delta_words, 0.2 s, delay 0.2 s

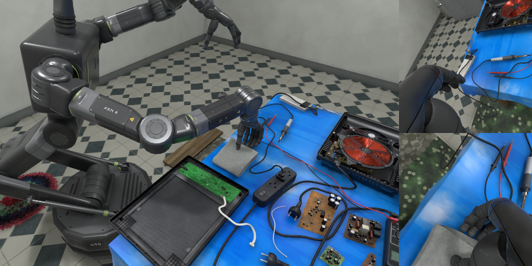R 159 643 723, -21 94 -26, 60 34 73, 37, tips 15 21 125, 21 73 125, 4 73 125, -12 73 122, -28 75 109. L 78 340 924, 0 100 0, -99 0 -10, 96, tips 15 12 123, 21 -106 124, 4 -106 125, -13 -107 122, -28 -104 102. Camera 667, 0 63 78, 100 0 0

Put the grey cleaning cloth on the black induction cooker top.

R left 2 up 3 near 2 tipleft 1 close 15t500507500i500492500m500492500r500492500l500492500 L right 0 tipaway 0
